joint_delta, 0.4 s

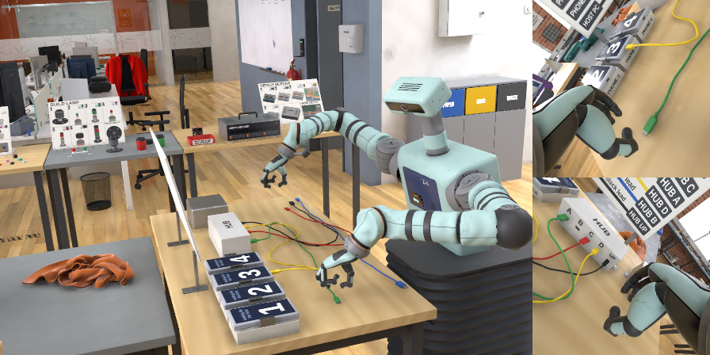R joints 92 104 -67 124 102 -74 71, 499 -328 131, 0 0 -100, 100 0 0, 15, tips 14 20 91, 14 59 92, 5 37 62. L joints 74 89 -59 118 92 -61 49, 532 265 45, 0 0 -100, -92 38 0, 12, tips 14 -22 91, 14 -58 92, 5 -36 62. Torso joints 159. Base. Camera 1011 1408 696, -26 -93 -28, -96 28 -5

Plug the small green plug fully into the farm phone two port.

R500500500500500500500501t500500500i500500500m500500500 L500477485542403442697498t500499500i500502499m500499500
